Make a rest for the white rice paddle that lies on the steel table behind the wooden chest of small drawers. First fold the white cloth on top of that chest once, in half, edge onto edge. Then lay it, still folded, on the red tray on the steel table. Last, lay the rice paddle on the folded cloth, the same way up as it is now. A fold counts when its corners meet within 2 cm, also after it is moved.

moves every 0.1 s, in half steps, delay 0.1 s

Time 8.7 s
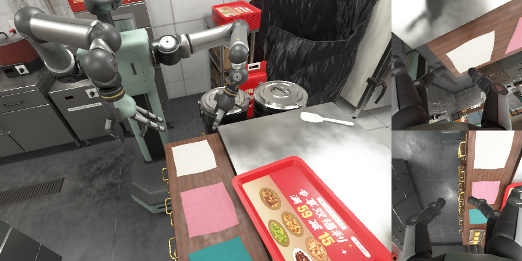C542 R437608371500600501597500525044t500468645i523601630m500530647r477601630e375533421 L502656428454587483482472406044t500532645i523399631m500470647r477399631e544589514

L440524469515488505500
L445520471515490501500e507520431
Re506498498 L450516474516490496500e505508426
L455512476516490492500e503498427
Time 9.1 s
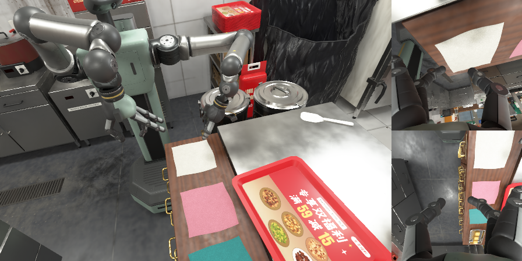C542 R437608371500600500597500524044t500468645i523601630m500530647r477601630e375533420 L490662421454588490490484402044t500532645i523399631m500470647r477399631e545593499

L462508478515492488500e499488428
R497498503500500500500 L472506481512492487500e497480435
L481504484512490485500e496474442
L489502487511488483500e490470444
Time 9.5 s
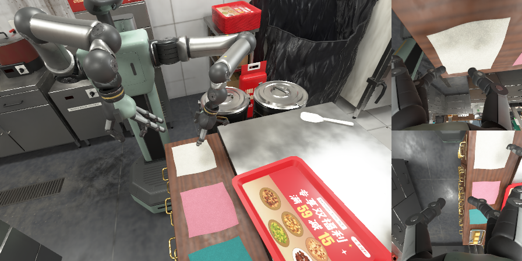C542 R437608371500600501597500524044t500468645i523601630m500530647r477601630e375533421 L484664417463593497496495400044t500532645i523399631m500470647r477399631e544589484

L496500489510488481500e487464447
L502498489508490480500e486464452
L507496489505490479500e487462460
L512494491503488480500e482460462
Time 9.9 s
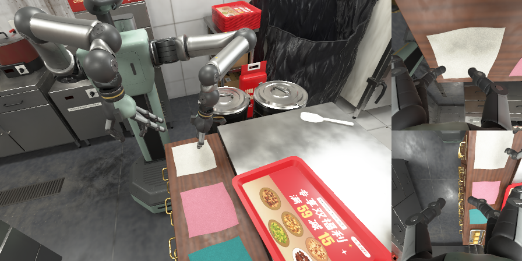C542 R437608371500600501597500524044t500468645i523601630m500530647r477601630e375533421 L485664414477597500505501400044t500532645i523399631m500470647r477399631e541581474

L514492493503488480500e488462473
L517490494502490482500e484464474
L517490494500490483500e486466480
L518490496501490485500e487470483
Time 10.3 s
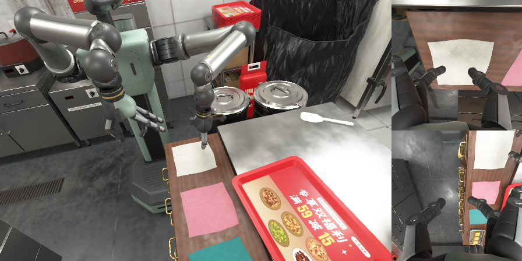C542 R437608371500600501597500524044t500468645i523601630m500530647r477601630e375533421 L490662412491600500513501401044t500532645i523399631m500470647r477399631e538573470

L514490497500492487500e489474487
L512490498498494490500e490480489
L510492498499494492500e493484492
L506496500
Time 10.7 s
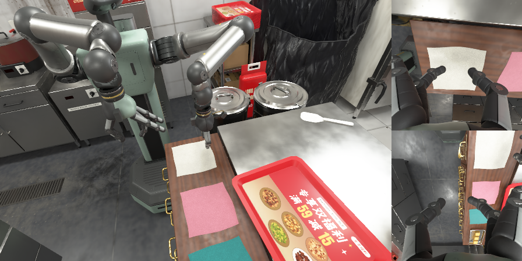C542 R437608371500600501597500524044t500468645i523601630m500530647r477601630e375533421 L493661411499600500519500402044t500532645i523399631m500470647r477399631e536568468

hold
L499498503501500497500
hold
hold
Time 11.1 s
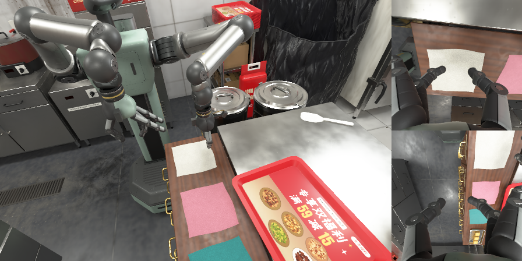C542 R437608371500600501597500524044t500468645i523601630m500530647r477601630e375533421 L494661411500600500519500402044t500532645i523399631m500470647r477399631e536568467

R499518515500486500500 L499524503
R503536531499472498500 L500552504
R503544537497466497500 L501566504
R503544537497464497500 L501566502
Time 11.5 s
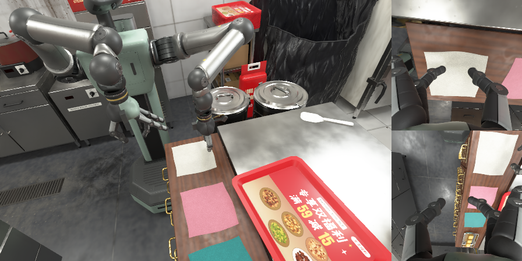C542 R437613375501600500593499537044t500468645i523601630m500530647r477601630e373533419 L494668411500600500519500402044t500532645i523399631m500470647r477399631e536570466

R503542537499466498500 L499554503498498501500e496520484
R504544539499466498500 L499540503
R504544539499466498500 L499518503
R503542537499466496500 L497504503
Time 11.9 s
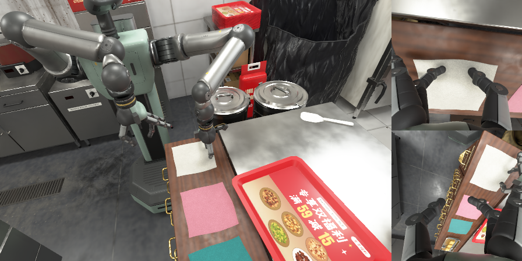C542 R439624384502600499578499563044t500468645i523601630m500530647r477601630e367535415 L494679411500600500520500402044t500532645i523399631m500470647r477399631e536575463

R503544537499464496500
R505544537497464499500
R505544537497466499500
R503544537499466498500e505508496
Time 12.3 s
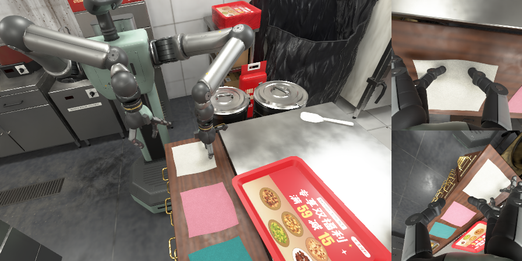C542 R440634392504600498558499582044t500468645i523601630m500530647r477601630e366537413 L494679412500600500520500402044t500532645i523399631m500471646r477399631e536575463

R503544537499466496500 Lm500499500
R503544537499466496500
R503542537499466498500
R504542535497464499500 Lt500499500
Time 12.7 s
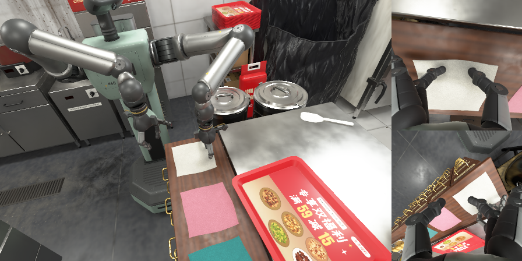C542 R442644400506600499534499594044t500468645i523601630m500530647r477601630e368539412 L494679412500600500520500402044t500532645i523399631m500470646r477399631e536575463

R505538530497464499500 Lm500498501
R507536525499466496500
R518540521499468496500
R530548519499466498500e545524500
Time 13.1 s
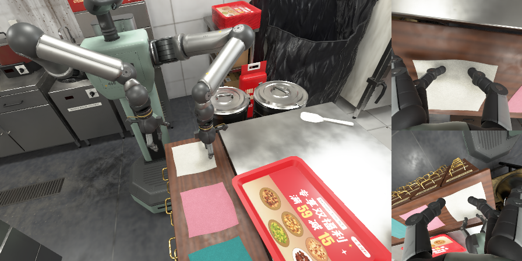C542 R444653406508600499509500600044t500468645i523601630m500530647r477601630e372542411 L494679412500600500520500402044t500531645i523399631m500470646r477399631e536575463

R548552508499466498500e556534503
R559552498499468496500e556550496
R554540491500474496500e545556490
R540528492501480497500e530548489
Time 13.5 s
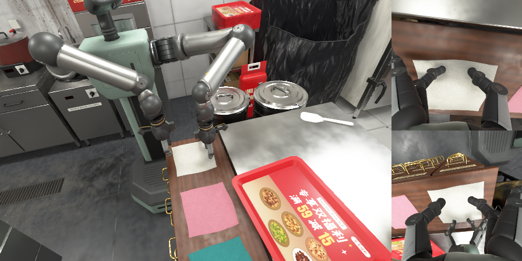C542 R456664406510600502485500599044t500468645i523601630m500530647r477601630e383551411 L494679412500600500520500402043t500531645i523399631m500470646r477399631e536575463

R520514497499490498500e517530494
Lt500501501
hold
Lt500501500
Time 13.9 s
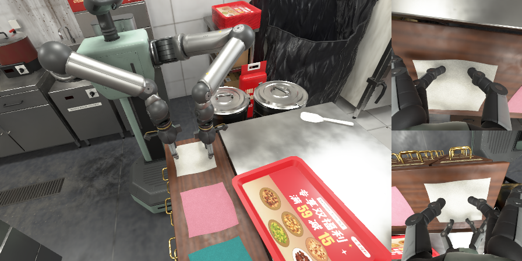C542 R459666405510599502480500598044t500468645i523601630m500530647r477601630e385555410 L494679412500600500520500402044t500531645i523399631m500470647r477399631e536575463

R498502501500500500500
R498520501500498500500e505524490 L498504501
R496538501e505546479
R496548501500498500500e504554477
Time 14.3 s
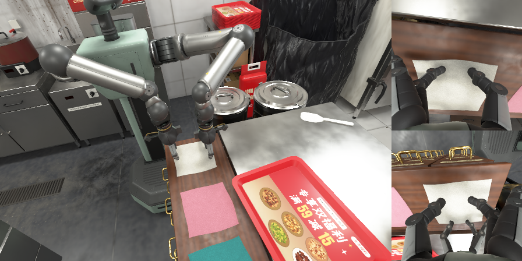C542 R459671405510599502479500598044t500468645i523601630m500530647r477601630e386560408 L494679411500600500520500402044t500531645i523399631m500470646r477399631e536575463

R498550501500498500500e506554481 L499504503
R499540503e505546485
R497528503e503534490
Re502520495
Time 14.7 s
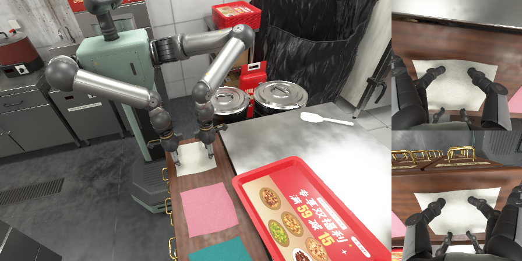C542 R459680405510599503479500598044t500468645i523601630m500530646r477601630e386569404 L494680411500600500520500402044t500531645i523399631m500470646r477399631e536575463

R498504501
hold
Lt500501501
Rt500501500i500501499m500499501r500501499 Lt500499501i500498498m500501501r500498498
Rt500505500m500496500 Lt500495500m500504500
Lm500505500
Lt500494500
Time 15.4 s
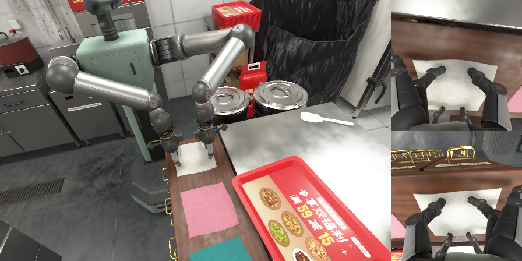C542 R459680405510599502479500598042t500470645i523601631m500529646r477601631e386570404 L494679411500600499520499402041t500530645i523399631m500471646r477400631e536575463

Rt500505500m500496500 Lt500495500m500505500
Lt500495500
Rt500505500m500496501 Lt500495500m500504500
Rt500505500m500496501 Lt500495500m500504500
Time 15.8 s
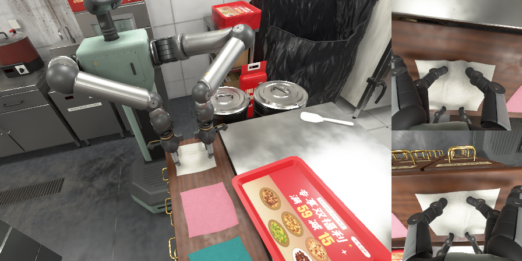C542 R459680405510599502479500598036t500472645i523601631m500526646r477601631e386570404 L494679411500600499520499402033t500526645i523400631m500476646r477400631e536575463

Rt500505500 Lt500495500m500504500
Rt500505500m500496500 Lt500495500m500504500
Rt500505500m500495500 Lt500495500m500504500
R496506501t500505500 Lt500495500
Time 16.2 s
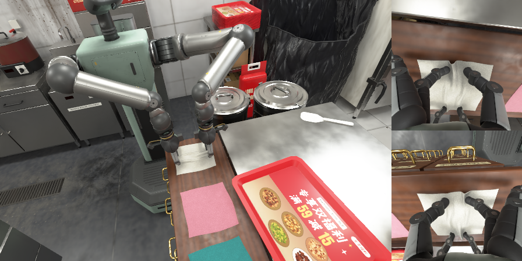C542 R459680405510599502479500598029t500477645i523601631m500523646r477601631e386570404 L494679411500600499520499402024t500521645i523400631m500480646r477400631e536575463

Rt500505500m500495500 Lt500495500m500504500
Rt500505500m500496500
Rt500506500m500496501 Lt500496500m500504500
Rm500496500 Lt500496501m500504501
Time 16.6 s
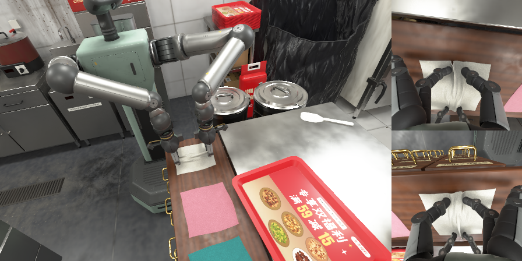C542 R459679405511599501479501598021t500479645i523601631m500518646r477601631e386569404 L494680411500600499520499402016t500517645i523400631m500484646r477400631e536575463

Rt500506499m500495500
Rt500506499m500495500 Lt500496500m500504500
Rt500506499m500495500 Lt500495500m500505500
Rm500495500 Lt500495500m500505500
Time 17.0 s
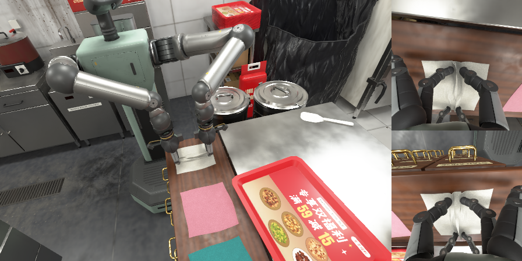C542 R459680405511599501479501598013t500483645i523601631m500513646r477601631e386570404 L494679411500600499520499402008t500513645i523400631m500488646r477400631e536575463

Rt500505500m500495500 Lt500495500m500505500
Rt500505500m500496500 Lt500496500m500505500
Rt500505500m500496500 Lt500498500m500505500
Rt500505500m500495500 Lt500499500m500501500
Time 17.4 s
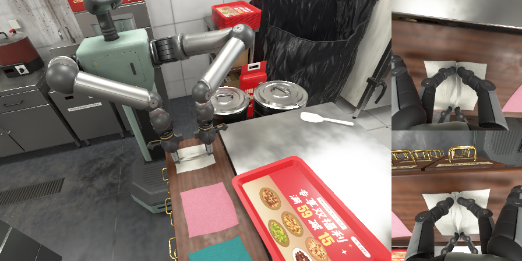C542 R459679405511599501479501598005t500486645i523601631m500508647r477601631e386569404 L494679411500600499520499402000t500510645i523400631m500492647r477400631e536575463

Rt500506500m500495500 Lt500496498i500499499m500506497r500499499
Rm500494500 L499506503t500492497i500501501m500511495r500501501
Rt500507499m500494499 Lt500491496i500505504m500514494r500505504
Rt500507499m500495499 Li500507506r500507506
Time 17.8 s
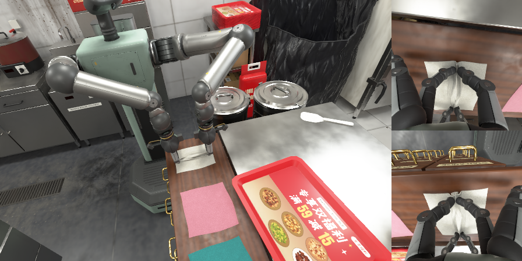C542 R459679405511599501479501598000t500488646i523601631m500505648r477601631e386569404 L494679411500600499520499402000t500509645i523402633m500492647r477402633e536575463

Rt500504498m500496498 Li500507506r500507506
Rt500507497i500501499m500491496r500501499 Li500507505r500507505
Rt500511495i500497502m500486493r500497502
Rt500512495i500494505m500485492r500494505
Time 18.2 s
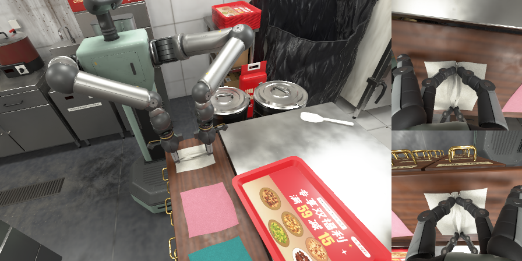C542 R459679405511599501479501598000t500488646i523599632m500504647r477599632e386569404 L494679411500600499520499402000t500509645i523412641m500492647r477412641e536575463

Ri500493505m500485493r500493505
Ri500495504r500495504
Ri500496502r500496502
Ri500499501r500499501
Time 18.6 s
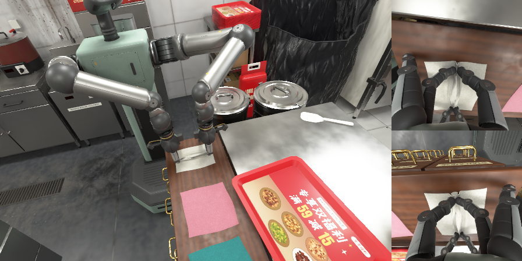C542 R459679405511599502479501598000t500488646i523589640m500504647r477589640e386569404 L494679411500600499520499402000t500509645i523414642m500492647r477414642e536575463

hold
Rt500511496i500503498r500503498
Rt500503498i500504497m500495497r500504497
R497506503t500488500i500508494m500514500r500508494
Rt500478499i500514489m500527499r500514489
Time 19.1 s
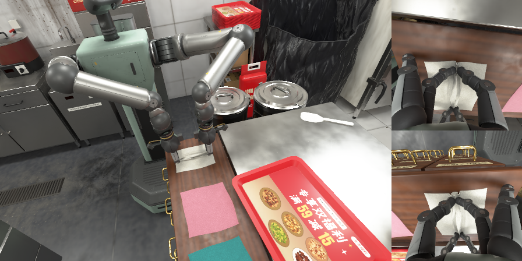C542 R459679405510599502479501598000t500488645i523589640m500505647r477589640e386569404 L494679411500600499520499402000t500509645i523414642m500492647r477414642e536575463

R497504503t500476500m500530500
Rt500476500m500527500
Rt500482499m500520499
Rt500487499m500515499
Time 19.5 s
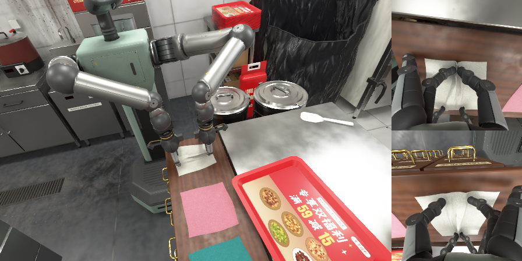C542 R459680405510599502479500598051t500464644i523602630m500533645r477602630e386570404 L494679411500600499520499402000t500509645i523414642m500492647r477414642e536575463

Rm500511500
Rt500505500i500499500m500493500r500499500
Rt500519498i500497503m500474496r500497503
Rt500532492i500494505m500457486r500494505
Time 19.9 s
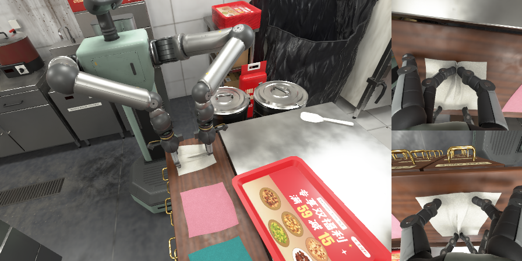C542 R459680405510599502479500598048t500465644i523601631m500530645r477601631e386570404 L494679411500600499520499402000t500509645i523414642m500492647r477414642e536575463

Rt500532490i500494505m500459483r500494505
Rt500522493i500494505m500477491r500494505
Rt500510499i500494505m500494501r500494505
Rt500503502i500493505m500504506r500493505
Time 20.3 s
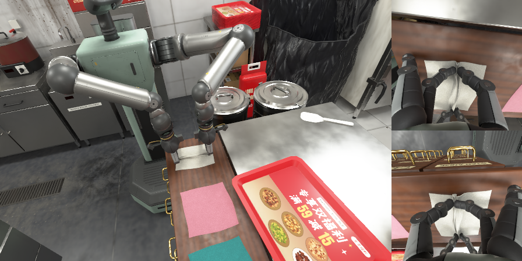C542 R459680405510599502479500598000t500486640i523594636m500502637r477594636e386570404 L494679411500600499520499402000t500509645i523414642m500492647r477414642e536575463

Rt500501502m500506506
Rt500500502m500506505
Ri500497502m500504503r500497502
Rt500499502i500499501m500504503r500499501
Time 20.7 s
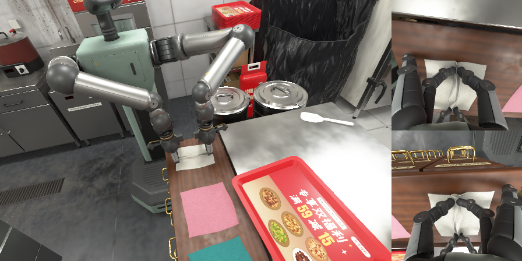C542 R459680405510599502479500598003t500487642i523589640m500508643r477589640e386570404 L494679411500600499520499402000t500509645i523414642m500492647r477414642e536575463

Ri500501499r500501499
Rt500498502i500505496m500503502r500505496
Ri500507494r500507494
Ri500510493r500510493
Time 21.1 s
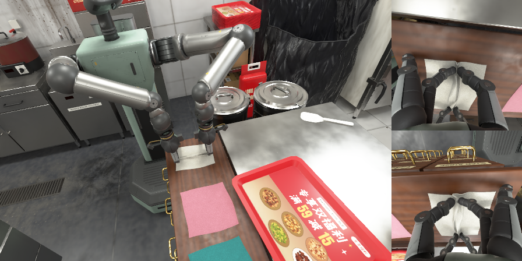C542 R459680405510599502479500598005t500488643i523588640m500511645r477588640e386570404 L494679411500600499520499402000t500509645i523414642m500492647r477414642e536575463

Ri500510492r500510492
Ri500508493r500508493
R498500501i500506495r500506495
R498488501m500502501
